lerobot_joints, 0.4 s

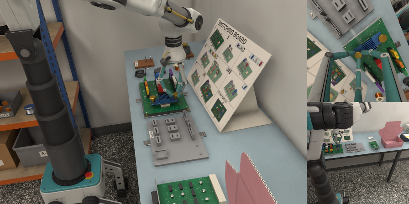R joints 85 35 -116 82 -90 60 114, 536 -146 45, 0 1 -100, -41 91 1, 18, tips 0 -15 198, 15 9 199, -11 9 199. Torso joints 483. Base. Camera 388 -1090 616, 5 84 -53, 99 -12 -9
{"j1.pos": 84.6, "j2.pos": 34.9, "j3.pos": -116.0, "j4.pos": 81.6, "j5.pos": -90.4, "j6.pos": 60.2, "j7.pos": 113.9, "grip.pos": 10, "thumb_x.pos": 0.0, "thumb_y.pos": -14.8, "thumb_z.pos": 198.2, "index_x.pos": 14.7, "index_y.pos": 8.5, "index_z.pos": 199.0, "middle_x.pos": -11.5, "middle_y.pos": 9.5, "middle_z.pos": 198.7, "t1.pos": 482.5, "forward.pos": 0.0, "left.pos": 0.0, "turn_left.pos": 0.0}

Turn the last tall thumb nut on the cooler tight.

{"j1.pos": 84.4, "j2.pos": 34.7, "j3.pos": -115.8, "j4.pos": 81.1, "j5.pos": -90.2, "j6.pos": 60.4, "j7.pos": 111.6, "grip.pos": 13, "thumb_x.pos": 0.0, "thumb_y.pos": 9.9, "thumb_z.pos": 188.8, "index_x.pos": -20.2, "index_y.pos": -8.8, "index_z.pos": 182.8, "middle_x.pos": 17.4, "middle_y.pos": -13.0, "middle_z.pos": 182.6, "t1.pos": 482.6, "forward.pos": 0.0, "left.pos": -0.1, "turn_left.pos": 0.0}
